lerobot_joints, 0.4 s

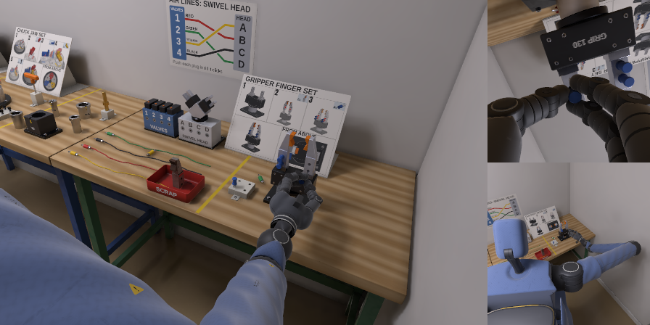R joints 70 65 -113 104 38 -3 3, 872 -324 138, 85 52 -2, -48 80 34, 0, tips 0 -10 176, 15 10 178, -15 8 177. Torso joints 793. Base. Camera 280 -813 673, 51 67 -54, 81 -58 5
{"j1.pos": 70.0, "j2.pos": 65.4, "j3.pos": -112.6, "j4.pos": 103.7, "j5.pos": 38.2, "j6.pos": -2.8, "j7.pos": 2.8, "grip.pos": 0, "thumb_x.pos": 0.0, "thumb_y.pos": -9.7, "thumb_z.pos": 175.6, "index_x.pos": 15.2, "index_y.pos": 10.3, "index_z.pos": 178.0, "middle_x.pos": -15.2, "middle_y.pos": 7.5, "middle_z.pos": 177.4, "t1.pos": 792.9, "forward.pos": 0.0, "left.pos": 0.0, "turn_left.pos": 0.0}

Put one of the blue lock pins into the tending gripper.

{"j1.pos": 71.3, "j2.pos": 64.7, "j3.pos": -114.0, "j4.pos": 103.1, "j5.pos": 38.3, "j6.pos": -3.0, "j7.pos": 3.7, "grip.pos": 0, "thumb_x.pos": 0.0, "thumb_y.pos": -5.8, "thumb_z.pos": 174.1, "index_x.pos": 15.2, "index_y.pos": 5.9, "index_z.pos": 175.8, "middle_x.pos": -15.2, "middle_y.pos": 4.9, "middle_z.pos": 176.7, "t1.pos": 792.1, "forward.pos": 0.0, "left.pos": 0.0, "turn_left.pos": 0.0}
